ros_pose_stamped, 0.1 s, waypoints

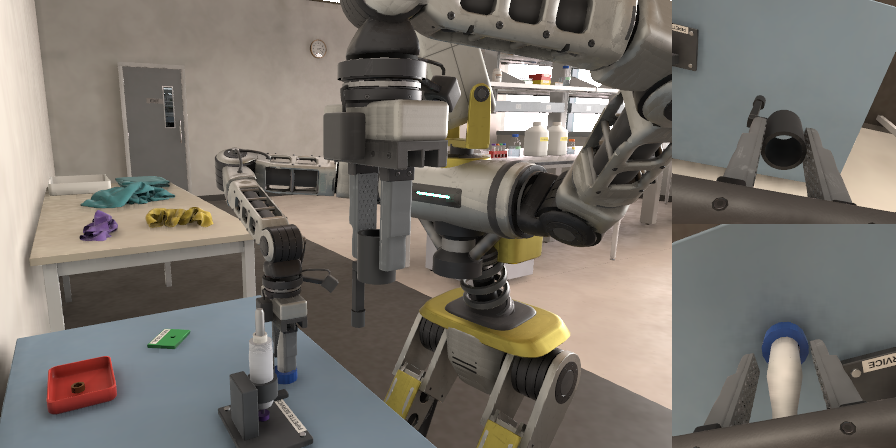R 342 -130 802, 0 0 -100, 22 98 0, 46. L 484 261 1104, 0 0 -100, 15 99 0, 32. Base. Camera 755 553 1208, -60 -77 -20, -79 61 0
right_pose: {position: {x: 0.3420, y: -0.1300, z: 0.8019}, orientation: {x: -0.109, y: -0.994, z: 0.001, w: 0.002}}
right_gripper: {position: 0.0464}
left_pose: {position: {x: 0.4842, y: 0.2612, z: 1.1042}, orientation: {x: 0.075, y: 0.997, z: -0.001, w: 0.001}}
left_gripper: {position: 0.0322}
base: {forward: 0.0000, left: 0.0000, turn_left: 0.000}

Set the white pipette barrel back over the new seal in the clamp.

right_pose: {position: {x: 0.3418, y: -0.1303, z: 0.8021}, orientation: {x: -0.107, y: -0.994, z: -0.002, w: 0.002}}
right_gripper: {position: 0.0184}
left_pose: {position: {x: 0.4838, y: 0.2603, z: 1.1041}, orientation: {x: 0.075, y: 0.997, z: -0.001, w: -0.002}}
left_gripper: {position: 0.0186}
base: {forward: -0.0001, left: 0.0002, turn_left: 0.000}
